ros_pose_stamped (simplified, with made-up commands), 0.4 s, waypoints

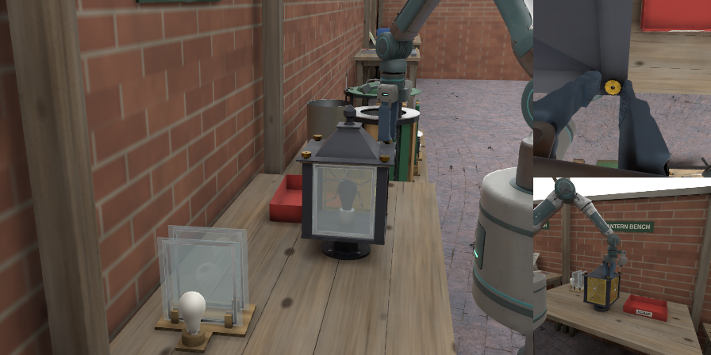R 434 -374 312, 0 0 -100, -12 -99 0, 34. Base. Camera 166 1273 684, 35 -89 -29, -93 -36 -1
pose: {position: {x: 0.4341, y: -0.3742, z: 0.3120}, orientation: {x: 0.998, y: -0.058, z: 0.002, w: 0.000}}
gripper: {position: 0.0338}
base: {forward: 0.0000, left: 0.0000, turn_left: 0.000}

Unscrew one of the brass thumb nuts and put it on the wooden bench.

pose: {position: {x: 0.4333, y: -0.3716, z: 0.3039}, orientation: {x: 0.998, y: -0.057, z: 0.002, w: 0.000}}
base: {forward: 0.0001, left: 0.0000, turn_left: 0.000}
